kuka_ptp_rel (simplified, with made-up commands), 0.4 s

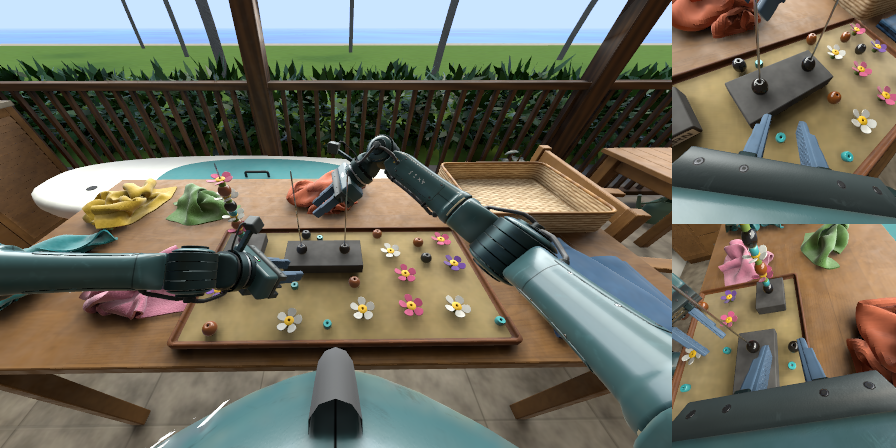R joints 70 10 -56 54 -83 77 -61, 581 45 129, -7 73 -68, 100 9 0, 36. L joints 87 58 -110 132 -146 40 56, 421 101 75, 53 -51 -68, -70 -72 0, 36. Torso joints 345. Base. Head 0 41. Camera 113 0 481, 75 0 -66, 0 -100 0

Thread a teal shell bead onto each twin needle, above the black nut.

R: PTP_REL {A1 -3.81, A2 -1.20, A3 -1.07, A4 -3.84, A5 -0.52, A6 -3.10, A7 -5.47}
L: PTP_REL {A1 -1.94, A2 -0.08, A3 0.03, A4 -0.30, A5 -2.29, A6 -0.44, A7 0.44}
